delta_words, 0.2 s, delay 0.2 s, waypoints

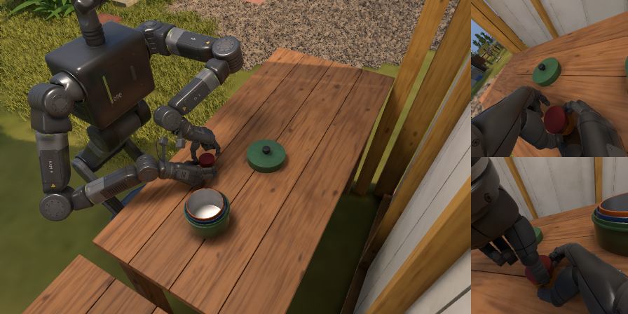R -132 918 807, 44 56 70, 84 0 -54, 49, tips 15 13 124, 23 78 125, 7 76 125, -10 43 56, -22 42 51. L -127 874 818, 0 100 -1, -95 0 -30, 42, tips 15 -8 125, 15 -86 125, 6 -44 74, -10 -40 66, -22 -40 59. Base. Camera 1792, -2 73 68, 100 3 0

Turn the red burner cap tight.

R right 0 tipaway 0 close 14t505544486i499477495m499480494r500500500l501499500 L left 1 down 9 tipaway 1 ccw 25 close 1t500500500i500500500m500500499r500500499l500500500 B501499500
